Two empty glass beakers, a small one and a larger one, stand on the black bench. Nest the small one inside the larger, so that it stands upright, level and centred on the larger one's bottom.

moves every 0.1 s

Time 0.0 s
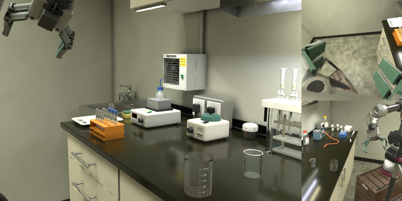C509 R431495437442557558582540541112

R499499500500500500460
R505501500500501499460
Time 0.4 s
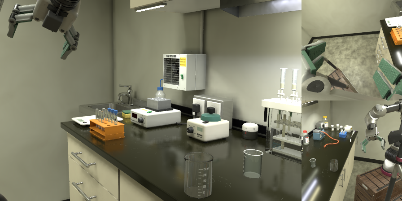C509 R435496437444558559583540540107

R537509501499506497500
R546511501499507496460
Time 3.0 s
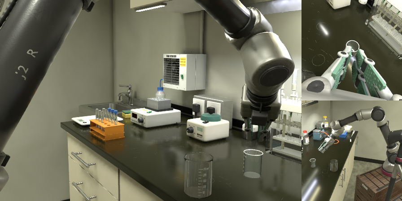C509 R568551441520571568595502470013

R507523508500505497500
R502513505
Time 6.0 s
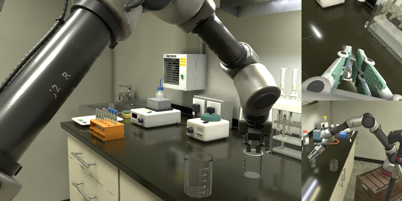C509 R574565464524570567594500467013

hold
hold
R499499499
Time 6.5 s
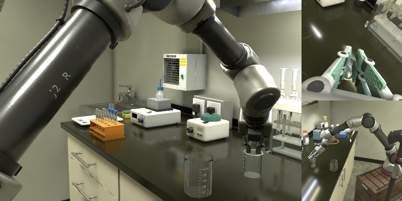C509 R574565463524570567594500467013

hold
hold
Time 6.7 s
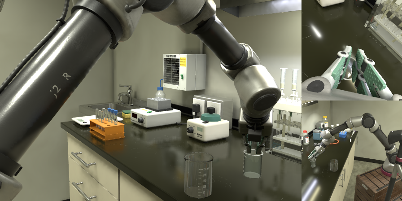C509 R575565463524570567594500467013

hold
R498498500500500500512
hold
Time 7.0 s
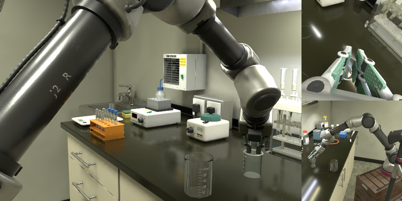C509 R574565464524570567594500467013

hold
hold
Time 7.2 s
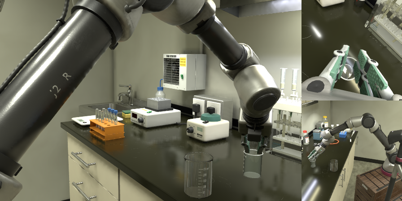C509 R574565464524570567594500467024

hold
hold
R499495499
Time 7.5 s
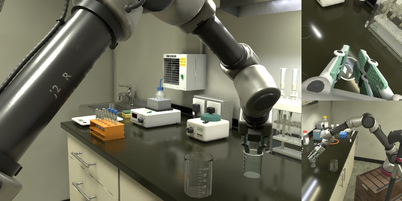C509 R574565464524570567594500467024

R499488499
R498478498
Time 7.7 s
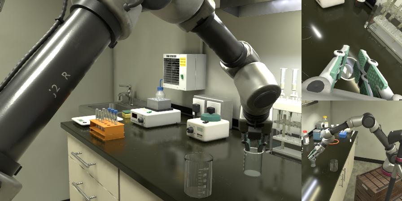C509 R574563463524570567594500467024

R495469497500499500500
R489461493500498500500
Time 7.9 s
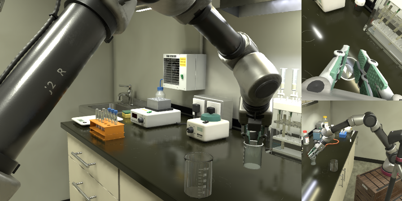C509 R573557463523570567595500467024

R482455489500497500500
R473454483500496499500
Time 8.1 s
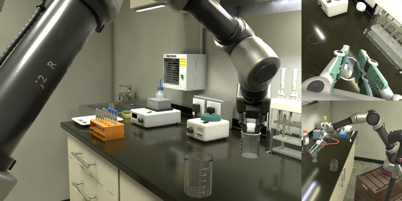C509 R570547460522570568595500470024

R464459478500495500500
R458468474500495500500
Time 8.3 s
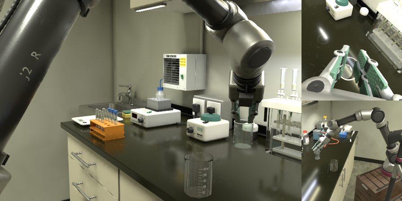C509 R562540455519570569596500473024

R454477472500495500500
R452486471500496500500
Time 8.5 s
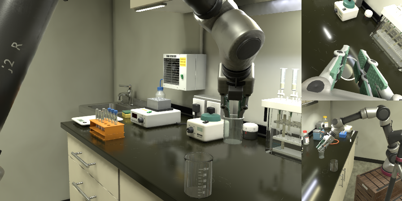C509 R553536450518570569597499476024

R450492470500495501500
R453497472500495501500
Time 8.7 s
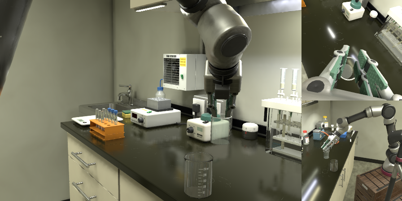C509 R546535445516570570597500478024

R460501475499496500500
R469503481499497500500
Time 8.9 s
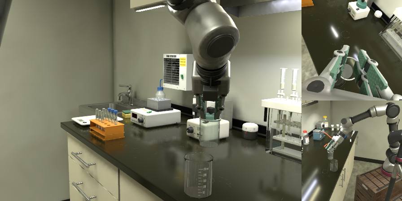C509 R537535440514570570598500480024

R477503486
R486502492500498501500
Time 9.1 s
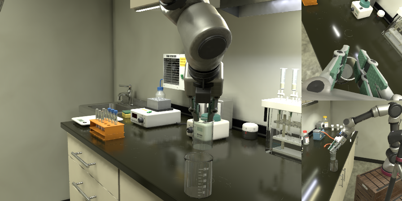C509 R532536437513570570598500482024

R493501496
hold
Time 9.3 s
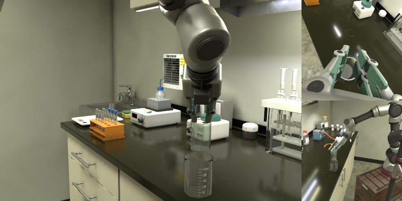C509 R531537436512570570598500483024

hold
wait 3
R499499501
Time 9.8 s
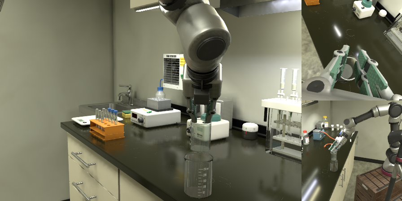C509 R531537436512570570599500483024

hold
hold
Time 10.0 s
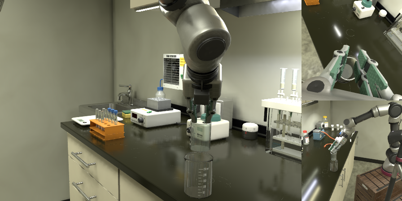C509 R531537437512570570599500483024

hold
R497505499
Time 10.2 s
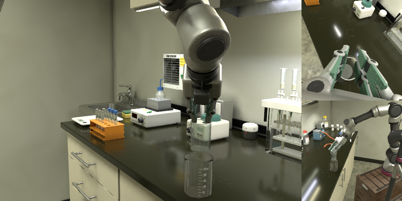C509 R531537437512570570599500483024

R496512499
R496520499
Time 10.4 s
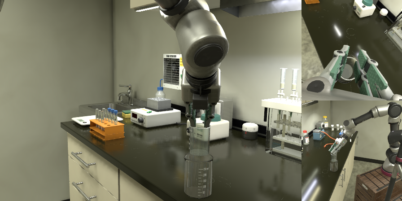C509 R531541436512570570599500483024

R497524499
R499530499
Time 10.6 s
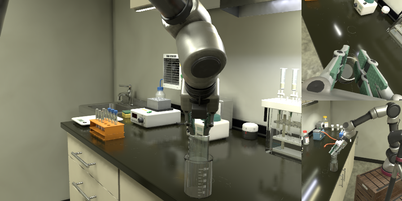C509 R530546436512570570598500483024

R499533499
R499532499
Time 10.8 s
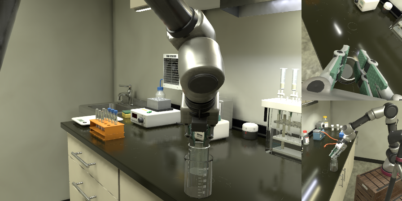C509 R531553436512570570598500483024

R498527499
R498520499
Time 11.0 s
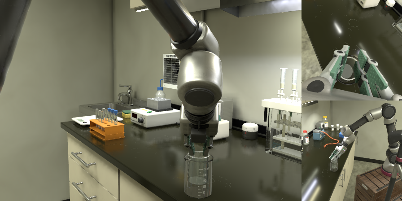C509 R530559436512570570598500483024

R499515499
R499509500
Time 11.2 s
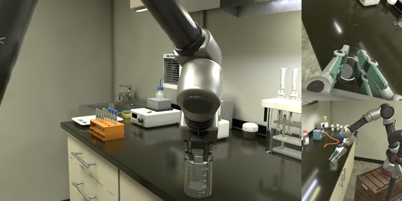C509 R531562436512570570598500483024

R499505500
hold
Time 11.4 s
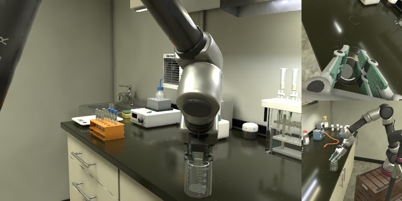C509 R531563436512570570598500483024

R498499499
hold
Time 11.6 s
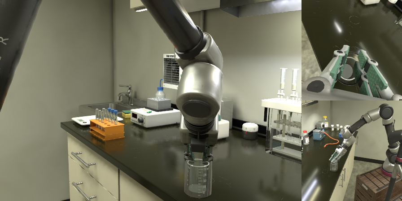C509 R530563436512570570599500483024

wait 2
R499498500500500500490
R499498500500500500490
R499498500500500500490
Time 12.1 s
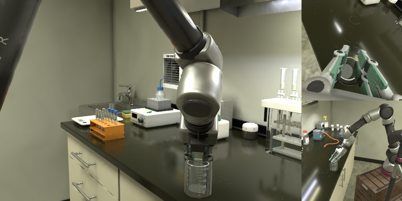C509 R530563436512570570598500483024

hold
R499499499500500500490
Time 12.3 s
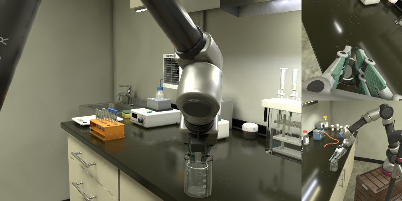C509 R530563436512570570598500483012

hold
R499498499
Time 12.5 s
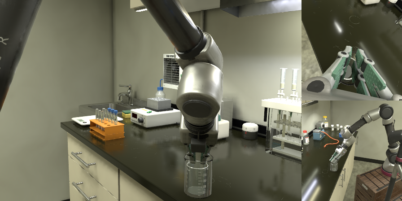C509 R530563436512570570598500483012

R499493500
R499486500
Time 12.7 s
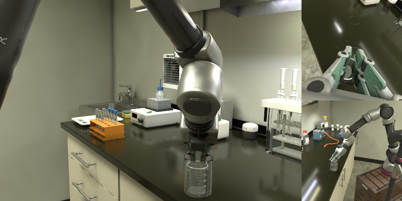C509 R530562436512570570599500483012

R499479499
R499475498
